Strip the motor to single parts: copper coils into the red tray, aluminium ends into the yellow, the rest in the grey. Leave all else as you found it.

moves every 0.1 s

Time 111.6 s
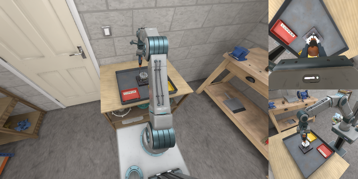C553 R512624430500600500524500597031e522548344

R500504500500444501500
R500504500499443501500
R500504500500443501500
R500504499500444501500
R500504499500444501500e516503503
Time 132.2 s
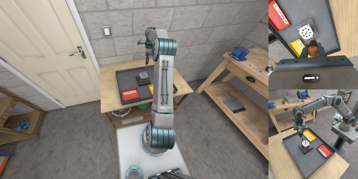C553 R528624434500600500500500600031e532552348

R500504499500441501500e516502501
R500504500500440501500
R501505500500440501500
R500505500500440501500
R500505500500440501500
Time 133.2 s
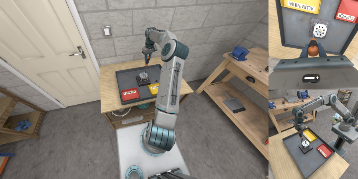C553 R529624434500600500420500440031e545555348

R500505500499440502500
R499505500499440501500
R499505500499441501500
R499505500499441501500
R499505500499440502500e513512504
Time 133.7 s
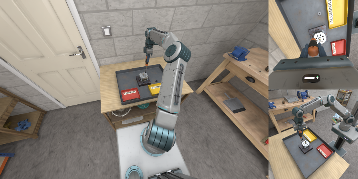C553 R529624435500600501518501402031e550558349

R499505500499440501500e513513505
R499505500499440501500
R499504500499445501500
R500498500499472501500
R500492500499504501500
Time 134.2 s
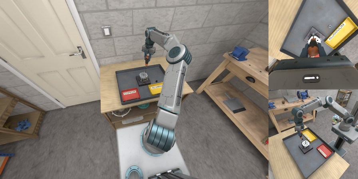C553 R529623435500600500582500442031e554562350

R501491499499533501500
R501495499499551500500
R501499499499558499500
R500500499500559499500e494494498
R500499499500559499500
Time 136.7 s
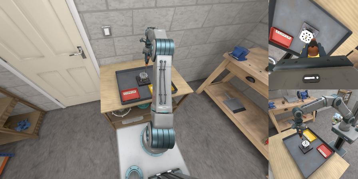C553 R528624434499600500563501578031e530552348

R500504499500500500500
R500504500
hold
hold
R500504499500475500500
R500504499500450500500
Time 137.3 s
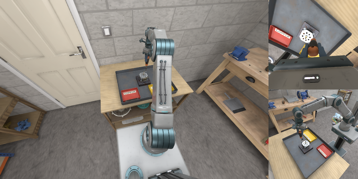C553 R528624434500600500552500586031e531552348

R500504499500441501500
R500504499500441501500
R500504499500441501500e516502500
R500504499500440501500
R501504499500440501500
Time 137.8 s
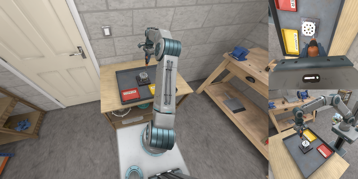C553 R528624434500600500447500585031e537552347

R500504499500440501500
R500504500500440501500
R500505500499440501500
R500505500499440501500
R500505500499440502500e517508503
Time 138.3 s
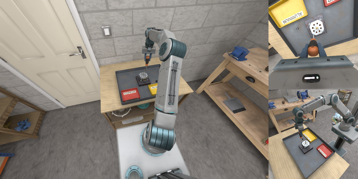C553 R529624434501600500400501491031e543553348

R500505500499440502500e517509504
R500505500499440502500e515509503
R500505500499440501500
R500505500499440501500
R500505501498441501500
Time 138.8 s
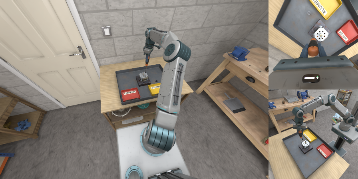C553 R529624434500600501464501407031e549556348

R499505501498441501500
R499505500499440501500
R499505499499440501500e513512504
R499505500499440501500
R499504500498445501500
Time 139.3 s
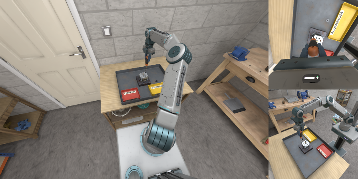C553 R529624435500600501567500426031e554561350

R500498499498473501500
R500492499499504501500
R501491498499532501500
R501495499499551500500
R501499499499558499500
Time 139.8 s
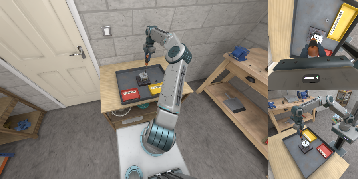C553 R529621434499600499551500414031e553560350

R501500499499559499500e494494498
R500499499500559499500
R501500499500559500500
R499500499499559500500
R499499498499560500500
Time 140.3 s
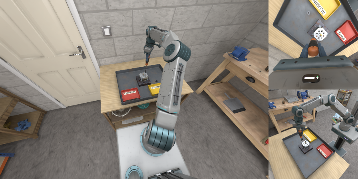C553 R529622434499600499445499416031e548556348

R499499499499560499500
R500499499499559499500e492496498
R499500500500559499500
R500500500500559500500
R498499499500559500500
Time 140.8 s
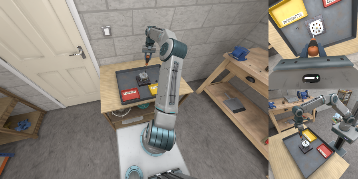C553 R529622433499600499400499502031e542553347

R499500500499560499500
R499500501499560499500
R499500501500559500500
R499499500500559500500e492498499
R500499500500559499500
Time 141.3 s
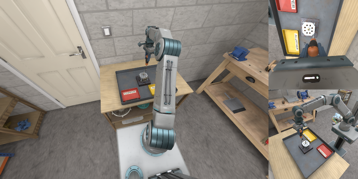C553 R528622434499600499458500591031e536552347

R500500501499559499500
R499500501500558500500
R500501501500548500500
R501502501500535500500
R501507500500519500500
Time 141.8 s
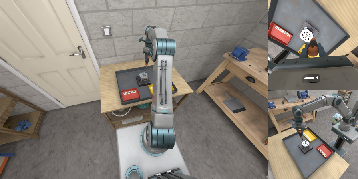C553 R528622434499600500559501581031e531551347

R500510500
R500507500
hold
hold
R500504500500476500500
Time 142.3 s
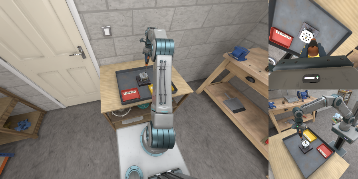C553 R528624434499600500563501578031e530552348

R499504499500453500500e512502501
R500504499500445500500e515502500
R501504499500444501500e514501500
R501505499500443501500
R500505499500443501500
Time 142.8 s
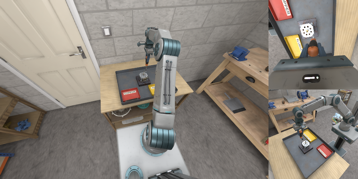C553 R528624434500600500472500596031e536552348

R500505499500443501500
R500505500500443501500
R500505500500443501500
R500505500500443501500
R500505500500443501500e516506502
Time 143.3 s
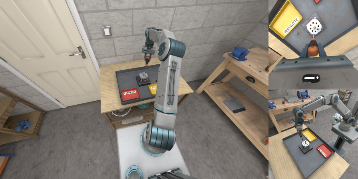C553 R529624434500600500403500524031e541553347

R501505500499443501500
R501505501499443502500
R500505500499443502500
R500505500499443501500
R500505500499443501500
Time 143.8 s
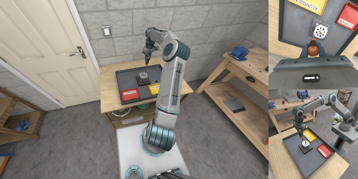C553 R529624434500600500424500435031e548555348

R500505501499443501500
R499505501499443501500e513512505
R499505500499443501500
R499504500499448501500
R500498500499474501500
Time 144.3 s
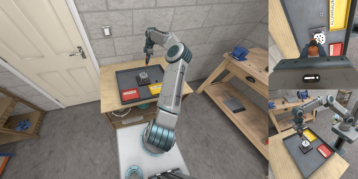C553 R529624435500600501526501404031e553560350

R500493499499501501500
R500492499499508501500
hold
R500499500
hold
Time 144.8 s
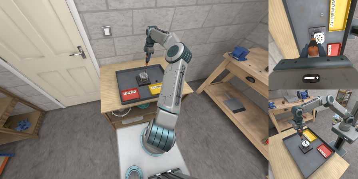C553 R529622434499600499524500403031e553559349

hold
hold
R500491500
R502483501500502500500
R511488505502511502500
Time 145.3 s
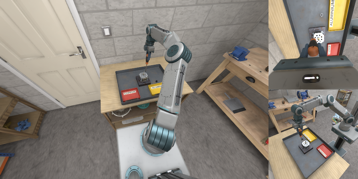C553 R530618434499600500523500403031e552559349

R521501509503521505500
R532512513504530508500
R538518515506535510500
R540520516506537510500
R541519516506538510500e526508494
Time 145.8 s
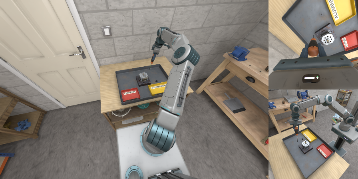C553 R546624442487598512467507406031e562561347

R540520517506538510500
R541520517506538510500
R542519517506538509500
R539520517506537509500
R533525517505532508500
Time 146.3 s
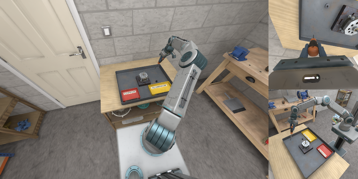C553 R569635451485593533412503452031e572566345

R524529518504525507500
R512531517503514504500
R504531511
R504528491
R507526472500500499500
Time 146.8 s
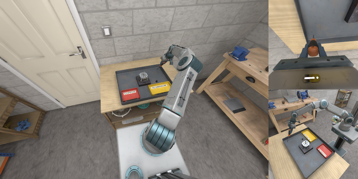C553 R575650458488590541403499474031e574573347

R510532462
R510536465e515495486
R506538470
R505539474
R504542480
